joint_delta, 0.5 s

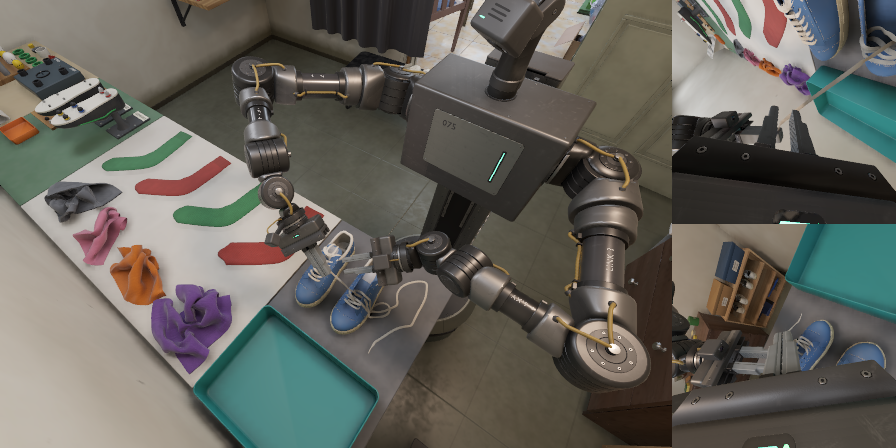R joints 106 43 -108 107 -30 19 -52, 558 -103 260, 13 74 -65, 65 -56 -51, 0. L joints 85 23 -97 125 -20 -47 -44, 501 -77 228, 54 -75 -40, 55 66 -51, 17. Torso joints 718. Base. Camera 767 147 920, -41 -39 -83, -65 76 -4

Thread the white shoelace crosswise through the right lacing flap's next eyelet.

R487518506522521467500499 L518486513448485544509495 B500500500
